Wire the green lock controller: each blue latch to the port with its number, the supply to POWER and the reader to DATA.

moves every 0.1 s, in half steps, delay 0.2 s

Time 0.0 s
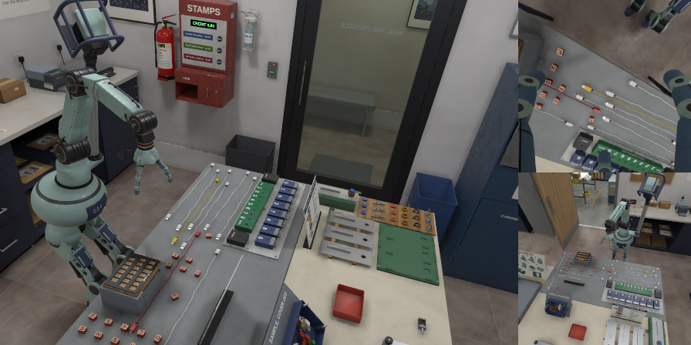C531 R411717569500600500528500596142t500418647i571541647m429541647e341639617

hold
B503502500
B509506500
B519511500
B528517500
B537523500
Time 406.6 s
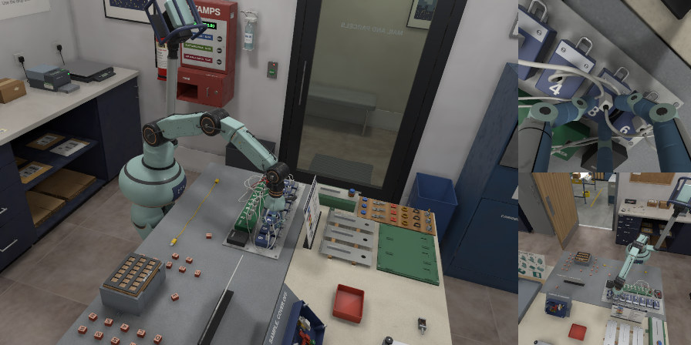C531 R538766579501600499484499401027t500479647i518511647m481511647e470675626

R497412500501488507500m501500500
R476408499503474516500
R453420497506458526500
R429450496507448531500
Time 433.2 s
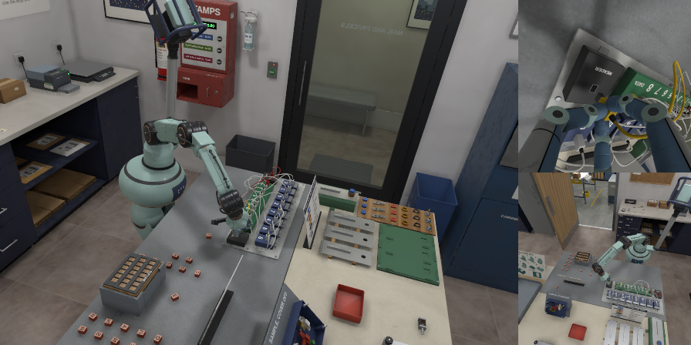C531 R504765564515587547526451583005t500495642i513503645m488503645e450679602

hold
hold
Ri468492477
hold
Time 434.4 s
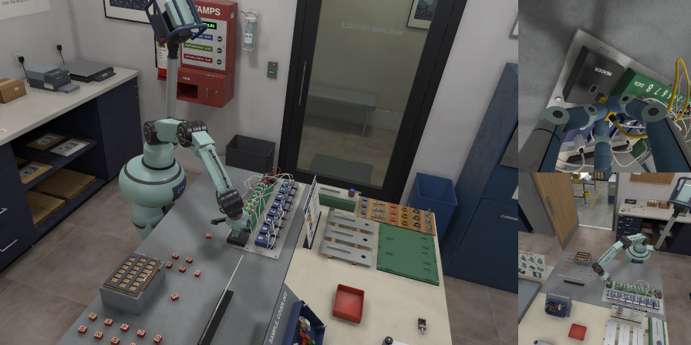C531 R504765563515587547526451583005t500495643i513503645m488503645e450679602

R500504500496498501500i469493478
R502510499494498502500
R502510499494498502500t500506497
R500510500i468493478
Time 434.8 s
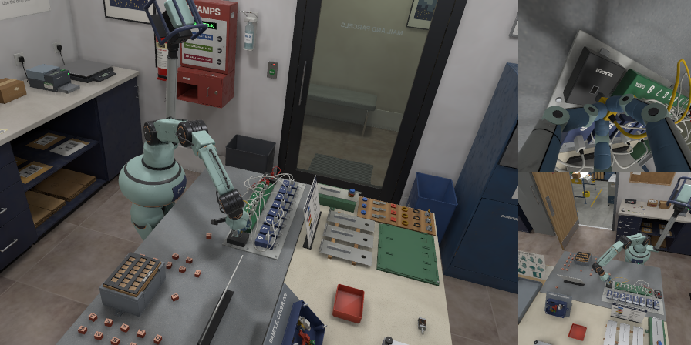C531 R504766563514588545525453585005t500495643i513503645m488503645e450678602

R500508500497500503500m533492476
R500510500498500501500
R500508500
R500508500
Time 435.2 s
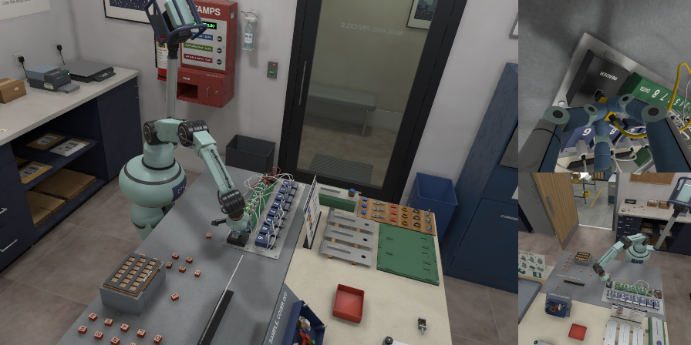C531 R504768563513589543526455586005t500495643i513503645m488503645e451678602

R500508500502500499500
R500510500504500499500
R499512498504500499500t500505497
R500512497504500499500
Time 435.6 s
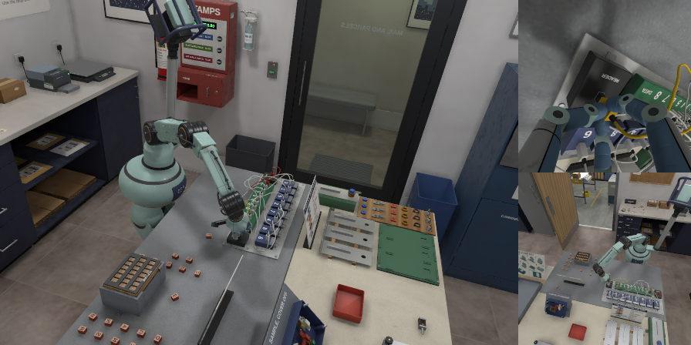C531 R504769563514589544525454585005t500495643i513503645m488503645e451680602

R500512500
R501512502t500504498
R501508502
hold
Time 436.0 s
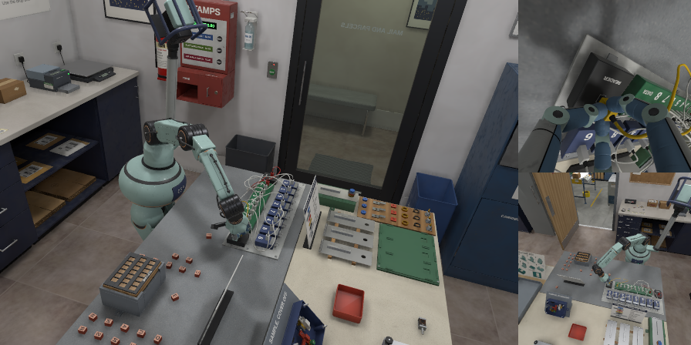C531 R504770563514588546525452584005t500495642i513504645m488504645e451682601

Ri468492477
Rm533492475
Rt500503499i469493479m532492477
R500504500t500501500i470494481m531493479
R500500500t500501500i479495487m522494486
R500500500t500501500i493499497m507499497
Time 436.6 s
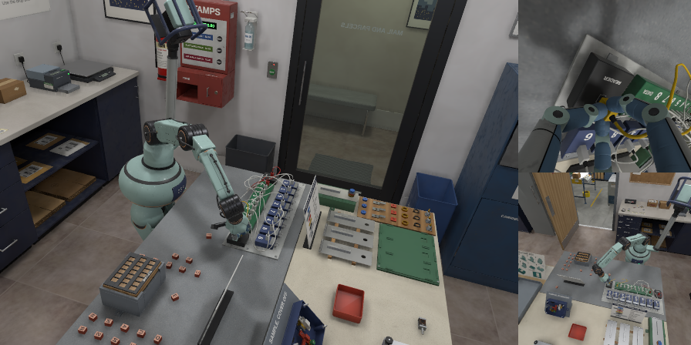C531 R504770563514588546525452584005t500495643i513504645m488504645e451682601

Rt500499499i501501500m499501500
Rt500497500i502502500m498502500
Rt500493500i504503500m496503500
R500500500t500488502i505505500m495505500
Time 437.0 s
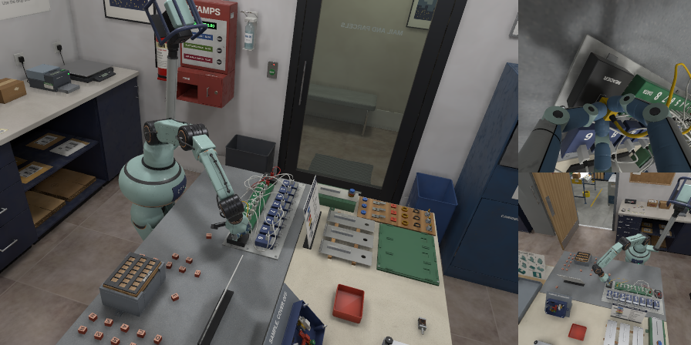C531 R504770563514588546525452584009t500494643i515504645m486505646e451682601

Rt500489503i505506501m496506501
Rt500492503i501504501m498503501
R500498500496500501500m500502501
R501492504481500505500t500498501
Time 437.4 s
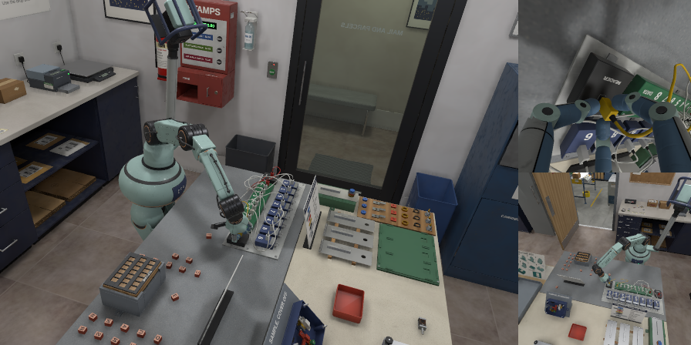C531 R504770563514588546525452584025t500482645i519510646m481510646e451682601

R502484506465500511500
R502480509458500512500
R502480509456500513500
R502482509457500514500
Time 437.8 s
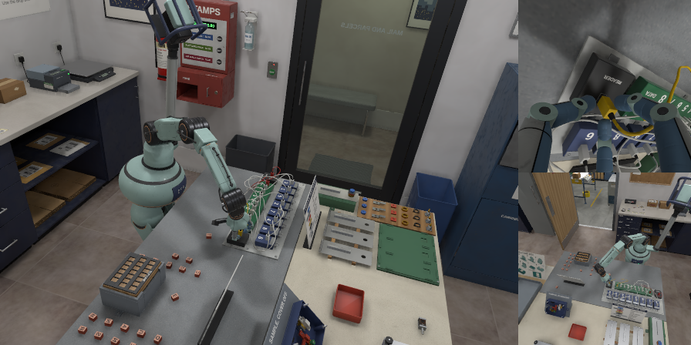C531 R504768563509595530527469591027t500479646i518511646m481511647e452669609

R504484507462500513500t500504500i497498500m504497500
R502492506478498508500
R501498502491498502500t500504500i497498500m505497500
Rt500504500i496498500m505497499
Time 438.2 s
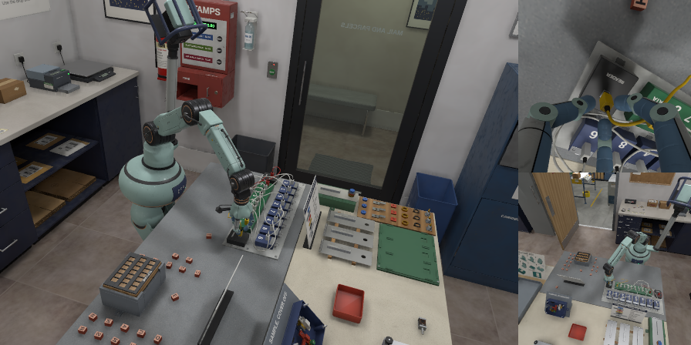C531 R504765564501600502528498596023t500481646i517510646m483510647e453659619

Rt500504501m505497500
Rt500504500i496498500m505498500
Rt500505500i496498500
Rm502499500
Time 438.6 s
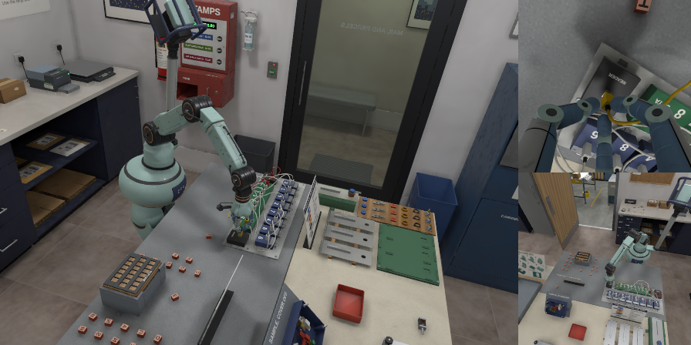C531 R504765564500600500528500596013t500486647i513508646m488506647e453659619

Rt500501499i499499499m502499499
Rt500506497i493496496m508495495
R500502500t500500501i498499500m500499500
R500508500t500499501m499500501
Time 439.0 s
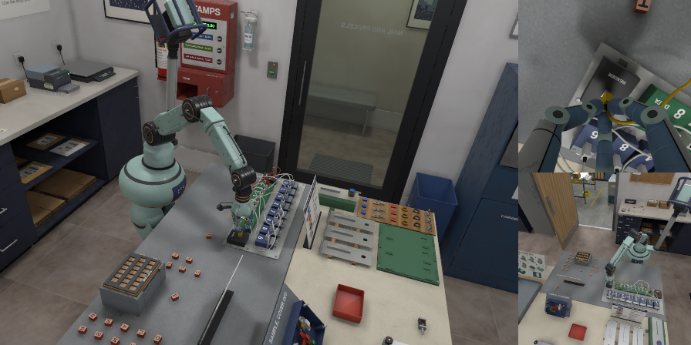C531 R504765564500600500528500596006t500490646i510506646m491505646e453659619

R500516500t500498501i499500501m499501501
R500522500i499500501
R500526500m500502501
R500532500
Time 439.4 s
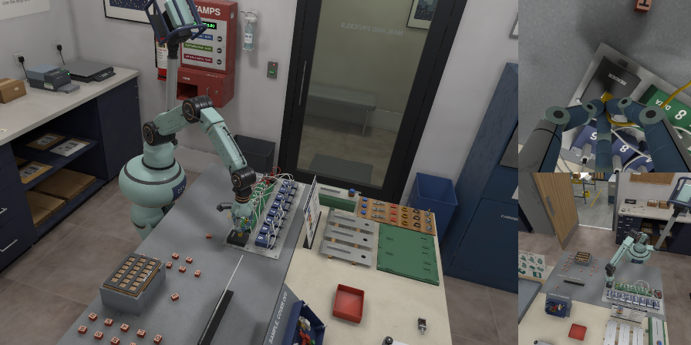C531 R504766564500600500528500596004t500490647i509504646m491504646e453660619

R499536498i499502502
R499532498m500504502
R499536498
Ri499502503
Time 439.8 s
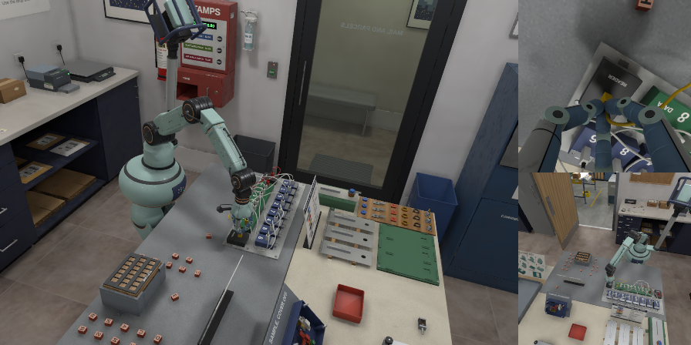C531 R504767564501600500528500596003t500490646i509504645m491503645e454660618

Ri499503503m500505503
Ri500503503
Ri500503503m501506503
R502532499
R500516500i500504503
R500502500500500500500t500492500i508508503m493511503
R500500500t500489500i513511503m489514502
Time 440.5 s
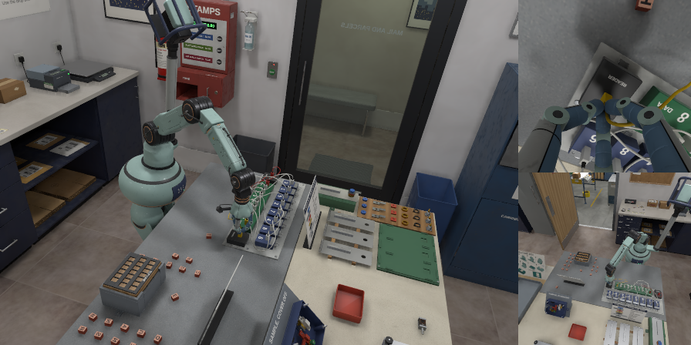C531 R504767564501600500528500596003t500490646i508504646m491503646e453660619

Ri514510502m488512501
R498500501i509505500m494502499
Ri501499498m499496498
R500500500i498496497
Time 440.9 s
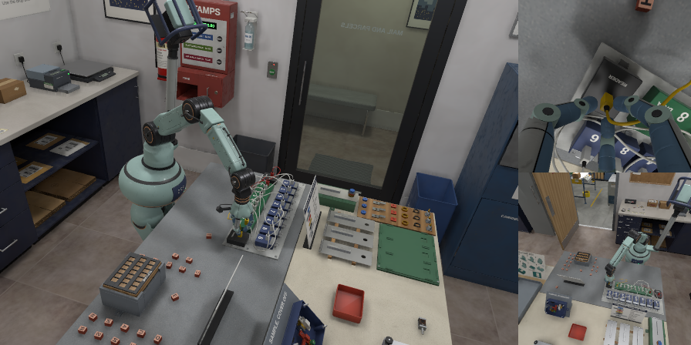C531 R504767564501600500528500596030t500480646i520514649m481516648e453659619

R500498500t500493500i503500498m495500499
R500484500t500483500i513507499m486507500
R500464500
R497436500
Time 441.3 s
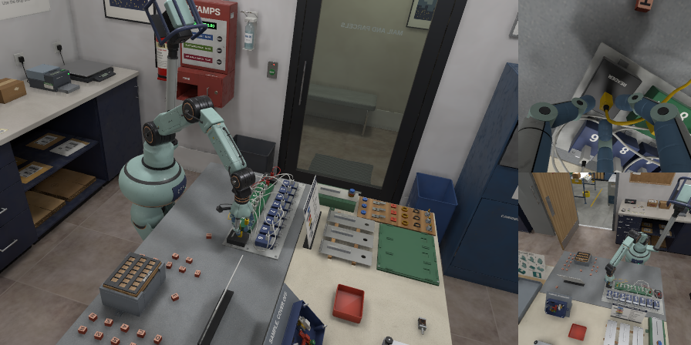C531 R504766564501600500528500596033t500475647i521512646m479513647e453659619

R490414503i504502500
R468406508
R443418516501500502500
R418444524
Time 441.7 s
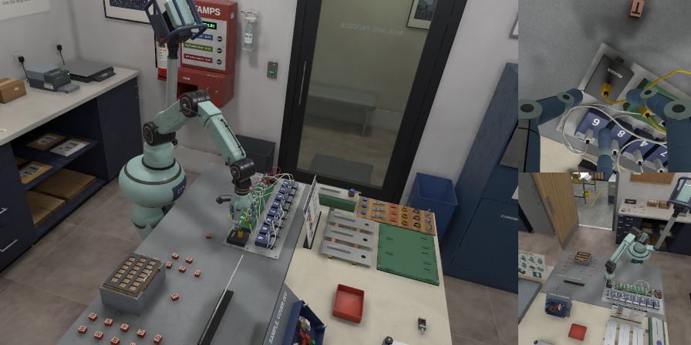C531 R503751565501600499528500596059t500462646i532519646m467519647e447650624

R408470527
R414486525
R428494520
R452498514
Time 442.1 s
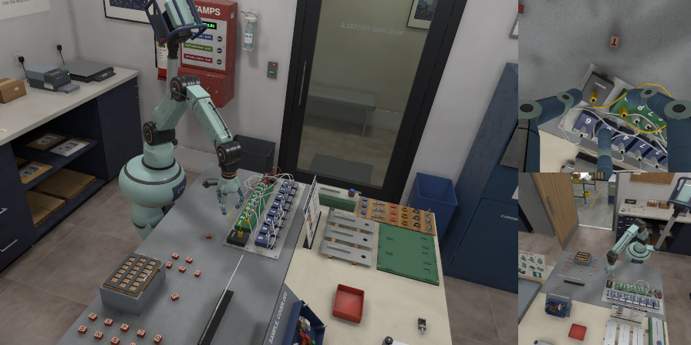C531 R485740570501600500528500596060t500462646i532519646m467519647e435638632

R471498509
R487500503500502503500
hold
R502500499501500502500
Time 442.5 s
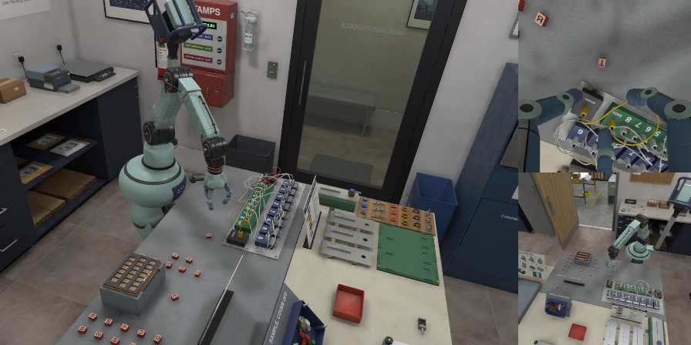C531 R475739572501600500528500596060t500462646i532519646m467519647e431635635

hold
hold
hold
hold
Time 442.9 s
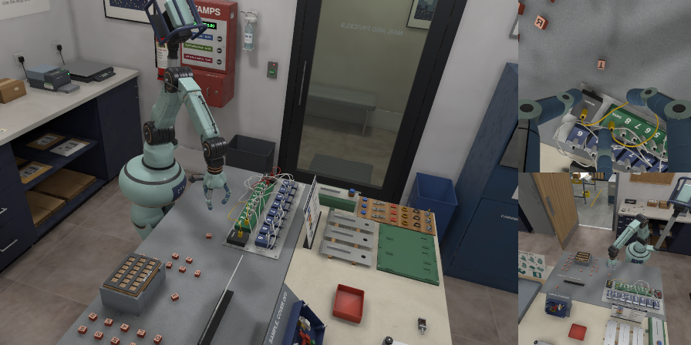C531 R475739572500600500528500596060t500462646i532519646m467519647e431635634

hold
hold
hold
hold
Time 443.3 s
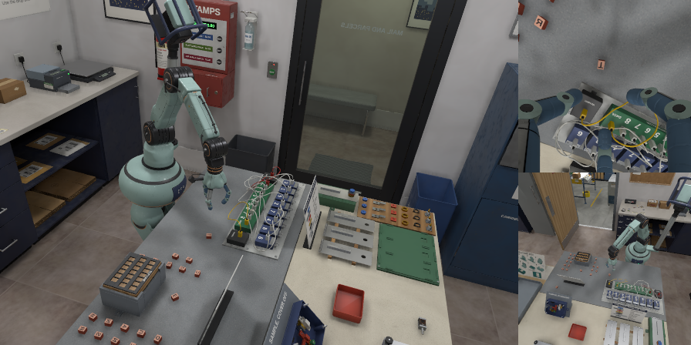C531 R475739572500600500528500596060t500462646i532519646m467519647e431635634

hold
hold
hold
hold
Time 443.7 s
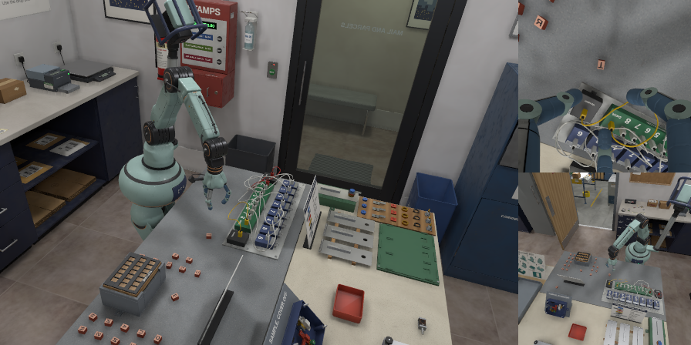C531 R475739572500600500528500596060t500462646i532519646m467519647e431635634

done
